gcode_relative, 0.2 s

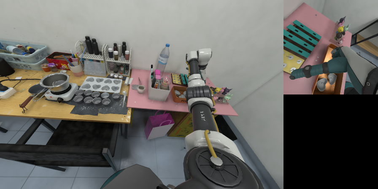R 361 -783 129, 25 14 -96, -70 -66 -28, 96, tips 95 -23 82, 20 42 63, 3 135 116, -12 103 123, -21 37 55. Base. Head -38 36. Camera 167 -60 543, 49 -49 -72, -60 -79 13

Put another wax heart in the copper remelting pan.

G91 G1 X-11.3 Y-7.0 Z-13.7 A0.2 B-0.1 C-2.5 S95.6
M100 (middle) 3.1 -0.5 0.5
